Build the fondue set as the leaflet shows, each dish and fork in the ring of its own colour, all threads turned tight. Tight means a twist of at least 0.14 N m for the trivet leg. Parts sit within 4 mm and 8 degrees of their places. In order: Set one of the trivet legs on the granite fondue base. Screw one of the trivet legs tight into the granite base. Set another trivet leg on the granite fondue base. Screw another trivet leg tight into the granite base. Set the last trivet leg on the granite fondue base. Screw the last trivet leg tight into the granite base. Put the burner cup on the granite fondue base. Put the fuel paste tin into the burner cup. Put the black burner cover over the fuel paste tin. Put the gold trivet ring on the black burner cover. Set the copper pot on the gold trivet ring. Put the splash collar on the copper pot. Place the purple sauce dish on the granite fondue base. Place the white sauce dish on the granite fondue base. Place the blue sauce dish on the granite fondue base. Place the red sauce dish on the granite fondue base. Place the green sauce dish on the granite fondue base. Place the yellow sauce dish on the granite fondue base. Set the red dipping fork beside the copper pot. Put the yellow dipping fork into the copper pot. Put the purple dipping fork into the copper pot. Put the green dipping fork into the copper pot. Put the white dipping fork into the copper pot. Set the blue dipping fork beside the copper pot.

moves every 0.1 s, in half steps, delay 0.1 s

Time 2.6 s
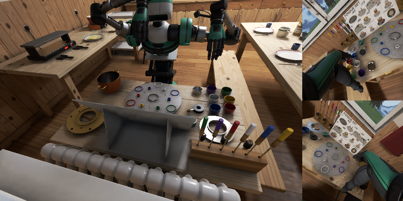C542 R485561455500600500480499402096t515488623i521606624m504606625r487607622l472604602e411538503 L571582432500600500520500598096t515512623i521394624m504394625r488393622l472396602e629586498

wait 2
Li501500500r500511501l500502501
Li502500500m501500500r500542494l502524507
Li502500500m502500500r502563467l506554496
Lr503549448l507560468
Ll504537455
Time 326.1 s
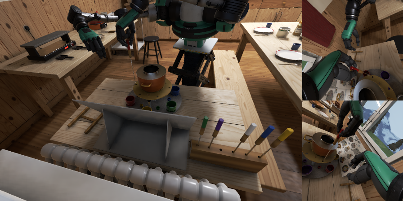C542 R431567414517597480562474426022t515528624i523565626m506565625r490541566l478539559e448547508 L468556414499600500597502526006t516464624i524443626m506443626r490459563l479460557e574529407

L506520502
L502518501
L500510500
hold
hold
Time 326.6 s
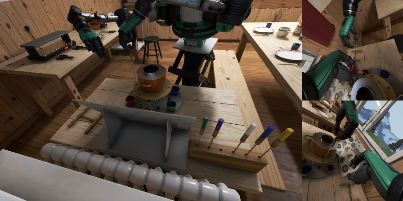C542 R431567414517597480562474426022t515528624i523565626m506565625r490541566l478539559e448547508 L469560414498600499597502526006t516464624i524443626m506443626r490459563l479460557e575531406

hold
hold
L503510499
L503522499
L501536498
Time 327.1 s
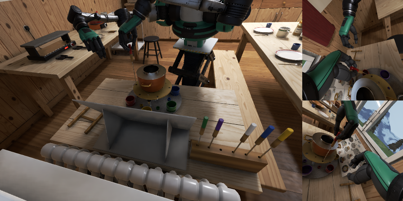C542 R431567414517597480562474426022t515528624i523565626m506565625r490541566l478539559e448547508 L469562414498600499597502526006t516464624i524443626m506443626r490459563l479460557e575532405

L500544500t499497499i499502499e506516495
L502550501e506516495
L502550501e506518495
L502540501
L502528501
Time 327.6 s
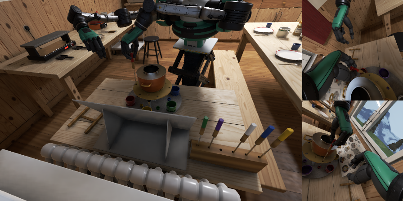C542 R431567414517597480562474426022t515528624i523565626m506565625r490541566l478539559e448547508 L469572414498600499597502526006t515464624i523444625m506443626r490459563l479460557e576535404

L500514500
hold
hold
hold
hold
L499498497
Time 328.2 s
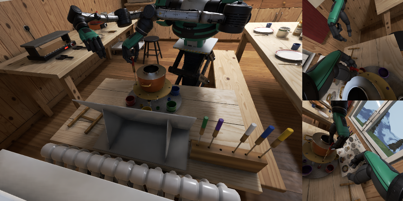C542 R431567414517597480562474426022t515528624i523565626m506565625r490541566l478539559e448547508 L469576414498600499597502526006t515464624i523444625m506443626r490459563l479460557e576537404

L499498494
hold
hold
hold
hold
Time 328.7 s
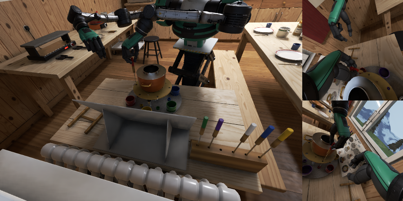C542 R431567414517597480562474426022t515528624i523565626m506565625r490541566l478539559e448547508 L469576413498600499597502526006t515464624i523444625m506443626r490459563l479460557e576537404

hold
L503504499
L504508498
L504514498
L502514501
L502516501
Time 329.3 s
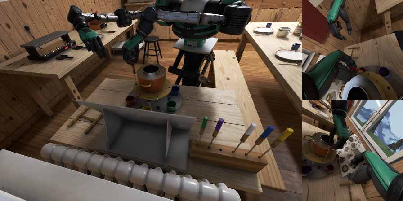C542 R432567414517597480562474426022t515528624i523565626m506565625r490541566l478539559e448547508 L469579413498600499597502526006t515464624i523444625m506443626r490459563l479460557e577539403

L502512501
L500508500
hold
hold
hold
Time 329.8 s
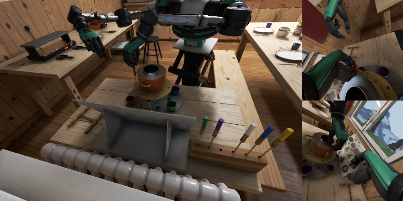C542 R431567414517597480562474426022t515528624i523565626m506565625r490541566l478539559e448547508 L469581413498600499597502526006t515464624i523444625m506443626r490459563l479460557e577540403

hold
Lt500498499i500501500m500501499
Lt500499500i500501500m500501500
Lt500501500i500499500m500499500
Lt500502500i500498500m500498500
Lt500503500i500497500m500497500
Lt500503500i500497500m500497500
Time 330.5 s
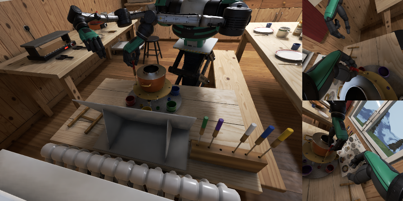C542 R431567414517597480562474426022t515528624i523565626m506565625r490541566l478539559e448547508 L469581413498600499597502526009t515466624i524442625m506442626r490459563l479460557e577540403

Lt500504500i500495500m500495500r500500501l500500501
Lr500500502l500500502
hold
Lr500500502
L502490501l500501501
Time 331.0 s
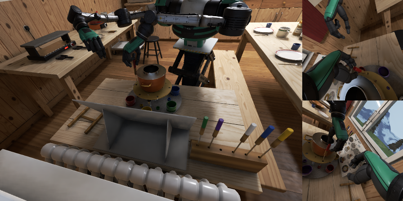C542 R431567414517597480562474426022t515528624i523565626m506565625r490541566l478539559e448547508 L469581413498600499597502526019t515470624i524437625m506436626r490459564l479460558e577540403

L502472501
L506452495t500502500i500498500m500498500
L516436484500496500500
L539442461500492500500i500498500e536468490
L570464434500486500500
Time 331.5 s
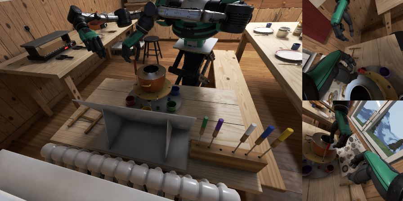C542 R431567414517597480562474426022t515528624i523565626m506565625r490541566l478539559e448547508 L471570411498600499596502528022t515472624i524435625m506434626r490459566l478461559e580535402

L589484413501482498500
L598496407501480498500
L595498408501478498500
L595498408499474497500e586500491
L595496408499472497500e580496497
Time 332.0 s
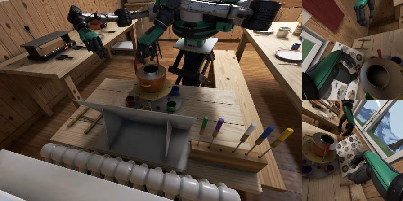C542 R432567414517597480562474426022t515528624i523565626m506565625r490541566l478539559e448547508 L494567389498600499590502544023t515472624i524434625m506434626r490459566l478461559e603535397

L597496409501472498500e575500500
L597498409502470497500e570504504
L596496406502470497500e559504506
L596498406499470497500e555502508
L595498408499468497500
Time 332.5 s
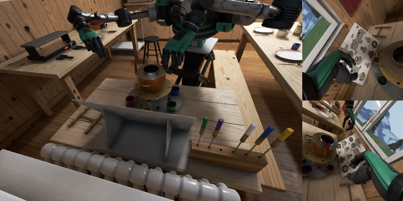C542 R432567414517597480562474426022t515528624i523565626m506565625r490541566l478539559e448547508 L519566364500600500575500566023t515472624i524434625m506434626r490459566l478461559e621536398

L596496406501468498500
L596496406501470498500
L596498406501470498500
L595498408499470497500e522498507
L595496408499472497500e517494507
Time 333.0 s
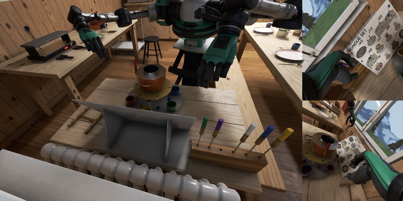C542 R432567414517597480562474426022t515528624i523565626m506565625r490541566l478539559e448547508 L544566340501600502554498584023t515472624i524434625m506434626r490459566l478461559e630537401

L597496409500474500500
L598502407501474498500
L596500406498476499500
L590504411498480499500
L583508421498484499500
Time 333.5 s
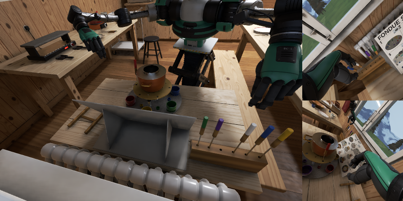C542 R431567414516597480562474426022t515528624i523565626m506565625r490541566l478539559e448547508 L569566316501600503534497594023t515472624i524434625m506434626r490459566l478461559e629537401

L565514438498488499500
L541520458498492499500
L520518478498496499500
hold
hold
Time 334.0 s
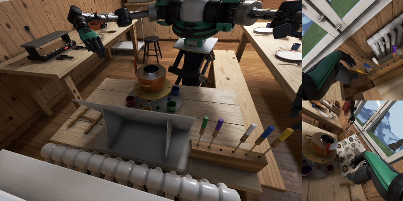C542 R431567414516597480562474426022t515528624i523565626m506565625r490541566l478539559e448547508 L582570304501600503526497596023t515472624i524434625m506434626r490459566l478461559e626539399

L500498500
hold
hold
hold
hold
L500512500e503496499
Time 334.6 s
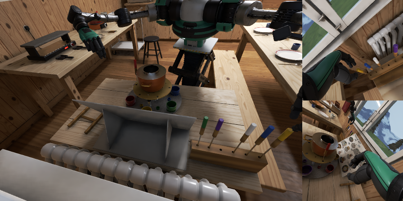C542 R432567414517597480562474426022t515528624i523565626m506565625r490541566l478539559e448547508 L582570304501600503526497596023t515472624i524434625m506434626r490459566l478461559e626539399

L498526499
L499540497
L498544499502500501500t500498500i500503500m500502500
L500540500t501496499i500501500m500502499
L500530500t500498500i500502500m500503500
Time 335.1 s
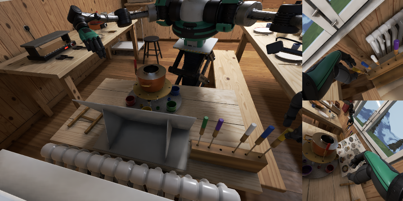C542 R432567414516597480562474426022t515528624i523565626m506565625r490541566l478539559e448547508 L581579303501600504526496596020t515470624i524436625m506436625r490459566l478461559e626541399

L502516501t500496500i500505500m500505500
Lm500505500
Lt500496500i500505500m500506500
Lt500496500i500505500m500505500
Lt500496500i500505500m500505500
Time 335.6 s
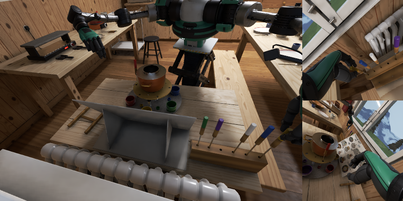C542 R432567414517597480562474426022t515528624i523565626m506565625r490541566l478539559e448547508 L581582303501600504526496596008t515466624i524442626m506443626r490459566l478461559e627542399

Lt500498500i500506500m500506500
Lt500497499i500502499m500502499
L500498500i499501499r500500499l501500499
L500482500r500500498l501500498
L498464499
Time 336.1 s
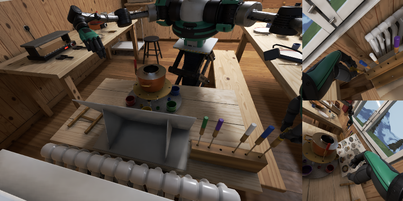C542 R432567414517597480562474426022t515528624i523565626m506565625r490541566l478539559e448547508 L581581303501600504526496596006t515465624i524444626m506445626r490459565l479461559e627542399

L498446499m500501499r500500498
L500438500
L501432498
L500434500
L491434516498502499500
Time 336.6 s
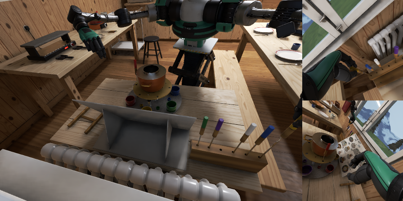C542 R432567414516597480562474426022t515528624i523565626m506565625r490541566l478539559e448547508 L581565303500600504526496596006t515465624i524444626m506444625r490459563l479461557e623536399

L483436539498506499500
L469446573500510500500e551486518
L457456602500516500500e563490521
L451460617500520500500
L450464619503522499500
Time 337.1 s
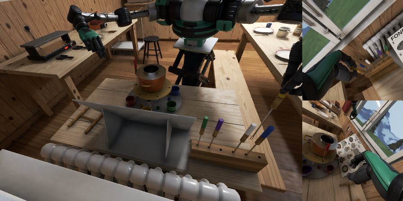C542 R432567414517597480562474426022t515528624i523565626m506565625r490541566l478539559e448547508 L573552322501600501536498593006t515465624i524444626m506444625r490459563l479461557e634533403

L449462617503522499500
L449462617502524501500
L447462616502528501500
Re499500502 L444460614503530502500e502484504
L433460609503530499500e487478498
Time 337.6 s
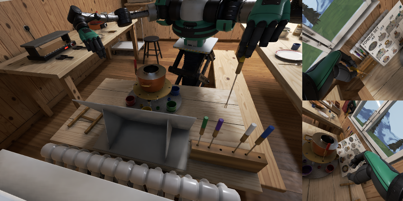C542 R432567414517597480562474426022t515528624i523565626m506565625r490541566l478539559e448547508 L559542352501600501556499583006t515465624i524444626m506444625r490459563l479461557e640532406

L423458602503530499500e468476490
L409458590502530501500e452476484
L401458580502530501500e439472483
L395456569502532501500e424464484
L390458558502532501500e414464487
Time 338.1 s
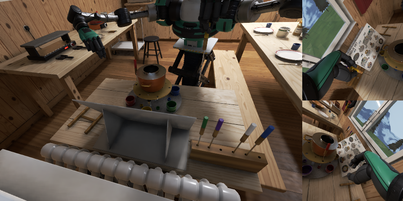C542 R432567414516597480562474426022t515528624i523565626m506565625r490541566l478539559e448547508 L536531374502600501576498565006t515465624i524444626m506444625r490459563l479461557e627524402

L383462543501532503500e402466491
L378460533501530503500
L377464527499530502500
L377464524499530502500
L375474523499528502500
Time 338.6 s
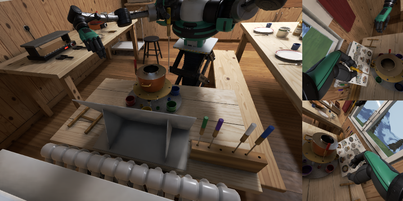C542 R432567414516597480562474426022t515528624i523565626m506565625r490541566l478539559e448547508 L508522383502600501590498544006t515465624i524444626m506444625r490459563l479461557e605518402

L373490522499526502500
L379522521498524503500e395500537
L393552519498524503500e416518530
L420586513499522504500e452538506
L447610507501520503500
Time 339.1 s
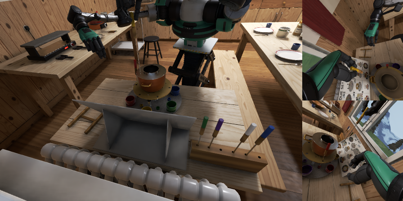C542 R431567414517597480562474426022t515528624i523565626m506565625r490541566l478539559e448547508 L476529389501600500598499520006t515465624i524444626m506444625r490459563l479461557e573518411

L474616502499516502500
L491606499499514502500
L500578500501510503500
L502550501
L502524501500502500500
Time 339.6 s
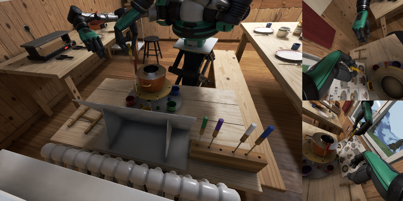C542 R432567414517597480562474426022t515528624i523565626m506565625r490541566l478539559e448547508 L473553389500600500600500509006t515465624i524444626m506444625r490459563l479461557e575531406

hold
hold
hold
hold
L507506505502500501500
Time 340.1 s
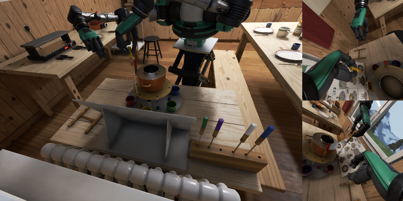C542 R431567414517597480562474426022t515528624i523565626m506565625r490541566l478539559e448547508 L473554389500600500600500509006t515465624i524444626m506444625r490459563l479461557e575531406

L512514508504500501500
L512522508e521506490
L508522506503500499500
L505522503
L502518501
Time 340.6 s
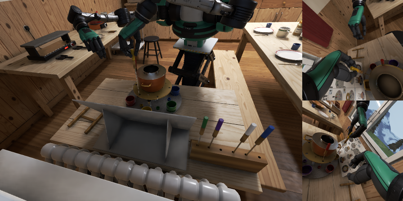C542 R432567414517597480562474426022t515528624i523565626m506565625r490541566l478539559e448547508 L475559391500600502600499509006t515465624i524444626m506444625r490459563l479461557e579533403

L502512501
hold
L500500500
hold
hold
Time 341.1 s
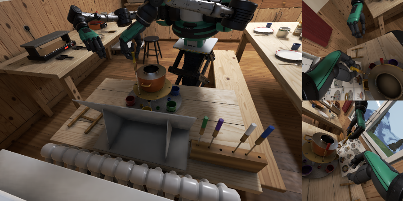C542 R431567414517597480562474426022t515528624i523565626m506565625r490541566l478539559e448547508 L475561391500600502600499509006t515465624i524444626m506444625r490459563l479461557e579534403

hold
L500514500
L500532500
L502554501
L501564503
L502558501
